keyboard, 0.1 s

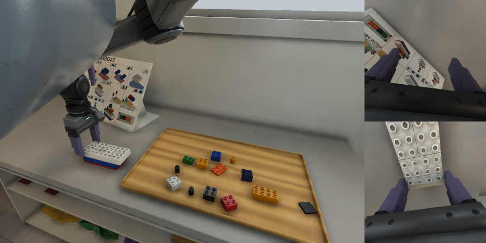R -312 403 564, 0 100 0, -31 0 -95, 69. L -392 242 752, 0 100 0, -99 0 -11, 94. Base. Camera 451, 1 47 88, 100 -2 0

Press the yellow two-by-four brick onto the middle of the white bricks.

R> r5
